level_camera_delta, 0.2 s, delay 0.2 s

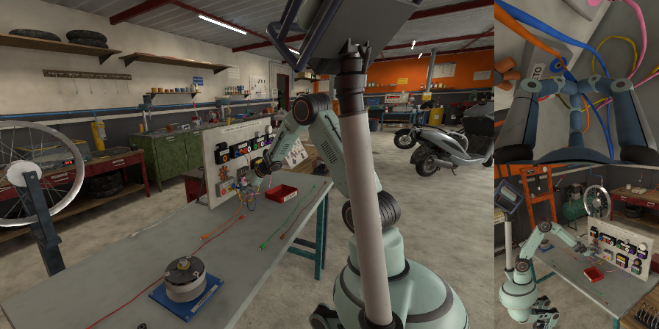R -53 454 1115, -63 66 40, 56 75 -35, 0, tips 0 -7 131, 8 3 134, -8 3 133. Base. Camera 1333, -1 28 96, 100 5 0

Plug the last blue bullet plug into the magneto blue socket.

R492498505503505504500t500504498i490495493m509496494
